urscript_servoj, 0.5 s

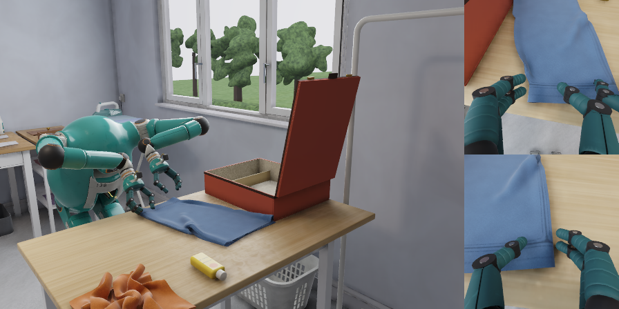R joints 119 54 -91 128 -138 88 14, 537 -73 36, 71 -2 -71, 4 -100 6, 46, tips 0 -32 145, 12 31 147, -12 31 147. L joints 119 57 -85 136 -133 94 18, 508 86 73, 71 2 -70, 2 -100 -1, 50, tips 0 34 145, 12 -33 147, -12 -33 147. Torso joints 334. Base. Camera 1789 -892 624, -66 71 -25, 73 68 -1
servoj([2.0740, 0.9370, -1.5868, 2.2389, -2.4033, 1.5289, 0.2491]) # right
rq_move(162) # right
set_thumb([0.000, -0.032, 0.145]) # right
set_index([0.012, 0.031, 0.147]) # right
set_middle([-0.012, 0.031, 0.147]) # right
servoj([2.0844, 0.9989, -1.4792, 2.3715, -2.3254, 1.6373, 0.3227]) # left
rq_move(155) # left
set_thumb([0.000, 0.034, 0.145]) # left
set_index([0.012, -0.033, 0.147]) # left
set_middle([-0.012, -0.033, 0.147]) # left
set_torso([0.334])
set_base([0.000, 0.000, 0.0000])

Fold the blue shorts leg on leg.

servoj([2.0490, 0.9272, -1.6010, 2.2306, -2.4378, 1.5223, 0.2581]) # right
set_middle([-0.012, 0.030, 0.146]) # right
set_base([0.000, 0.000, 0.0001])
